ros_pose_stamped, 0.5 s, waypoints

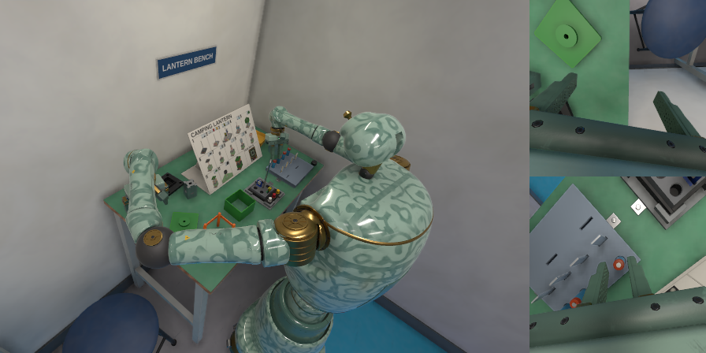R 565 -244 89, -33 9 -94, 26 97 0, 28. L 522 417 146, 0 -1 -100, 0 100 -1, 110. Base. Camera -92 611 923, 46 -57 -67, -63 -75 20
right_pose: {position: {x: 0.5652, y: -0.2437, z: 0.0888}, orientation: {x: -0.128, y: -0.976, z: -0.022, w: 0.173}}
right_gripper: {position: 0.0280}
left_pose: {position: {x: 0.5222, y: 0.4174, z: 0.1459}, orientation: {x: 0.001, y: 1.000, z: -0.003, w: 0.002}}
left_gripper: {position: 0.1100}
base: {forward: 0.0000, left: 0.0000, turn_left: 0.000}

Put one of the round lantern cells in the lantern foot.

right_pose: {position: {x: 0.5655, y: -0.2437, z: 0.0627}, orientation: {x: -0.126, y: -0.977, z: -0.025, w: 0.171}}
left_pose: {position: {x: 0.5221, y: 0.4174, z: 0.1459}, orientation: {x: 0.001, y: 1.000, z: -0.003, w: 0.002}}
base: {forward: 0.0000, left: -0.0001, turn_left: 0.000}
